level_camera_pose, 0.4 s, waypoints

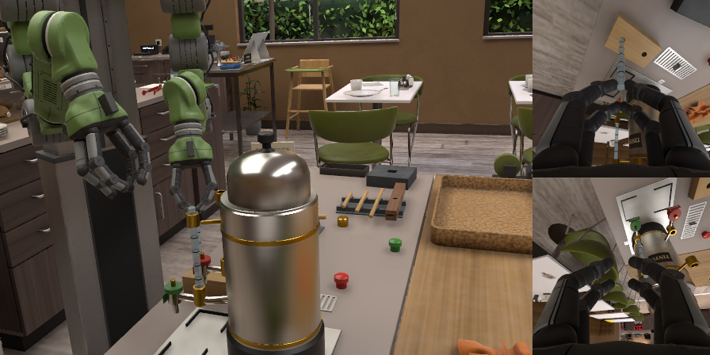R -237 251 819, 36 90 -25, 58 -1 82, 20, tips 18 -18 146, 18 18 147, -18 17 146, -18 -18 146. L -169 391 1077, 7 91 -41, 99 0 17, 6, tips 19 10 146, 18 -12 146, -18 -6 145, -18 4 146. Base. Camera 1331, -1 29 96, 100 5 0
R441563455536590475558499582020t500500500i500500500m500500500r500500500 L458598519507591459599500517006t500500500i500500500m500500500r500500500 B500500500

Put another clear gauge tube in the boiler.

R441563455535590475558499582020i500499500 L462577513511591460596500528000t500488494i500517493m500517490r500482490
